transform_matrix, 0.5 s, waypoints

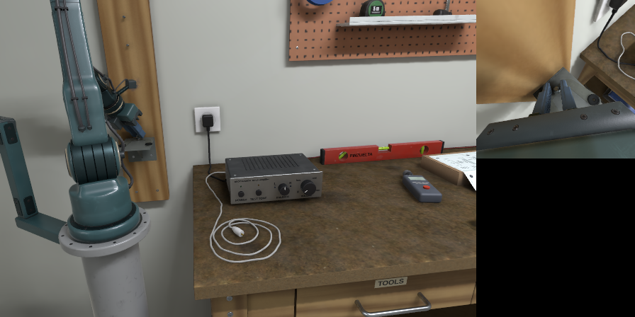R 332 221 1003, 64 5 -77, 7 -100 0, 19. Camera -396 -538 1271, 82 46 -34, 48 -88 -3
matrix: 0.768 0.074 0.637 0.332 0.059 -0.997 0.046 0.221 0.638 0.002 -0.770 1.003; gripper: 0.019

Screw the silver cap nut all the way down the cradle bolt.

matrix: 0.595 0.632 0.497 0.332 0.484 -0.775 0.406 0.221 0.642 0.000 -0.767 1.004
